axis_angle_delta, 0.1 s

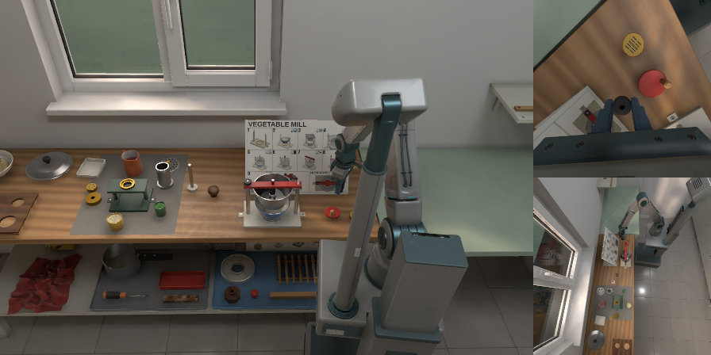R 479 142 92, -1 0 -100, -90 43 1, 27. Base. Camera -811 312 1272, 74 7 -67, 10 -99 1

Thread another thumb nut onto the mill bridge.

position: -0.8 1.4 1.5; rotation: 0.02 -0.01 1.00 21.0; gripper: 0.0
base: 0.0 0.0 0.0
